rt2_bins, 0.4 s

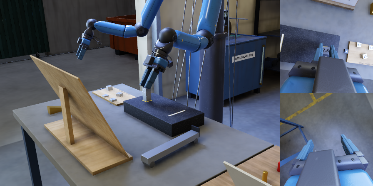R 568 -522 104, 45 -13 -88, -28 -96 0, 94. L 638 349 121, 56 1 -83, 2 -100 0, 25. Base. Camera 1313 1353 494, -51 -80 -32, -83 55 -5

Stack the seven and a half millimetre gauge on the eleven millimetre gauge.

0 128 128 128 128 128 128 0 128 128 128 128 128 128 112 128 128 128
